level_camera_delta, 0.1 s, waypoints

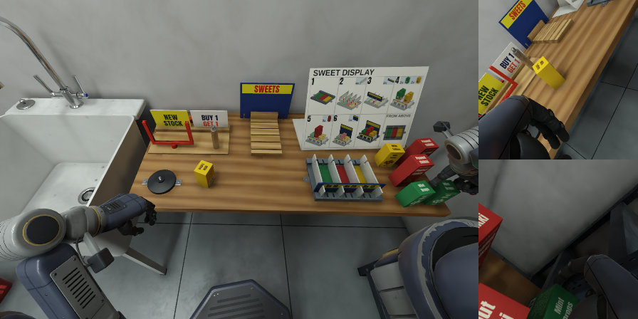R 633 537 321, 0 100 0, 100 0 3, 66, tips 14 6 124, 24 87 125, 7 87 125, -10 40 66, -21 39 60. L -246 512 189, 0 100 1, -51 0 -86, 14, tips 15 -32 124, 24 -61 126, 7 -60 125, -10 -40 66, -22 -40 59. Base. Camera 614, 0 78 62, 100 0 0

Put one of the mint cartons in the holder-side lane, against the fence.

R500503501500499500499t500500500i500500500m500500500r500500499l500500500 L499501500r500500500l500500500 B500499500
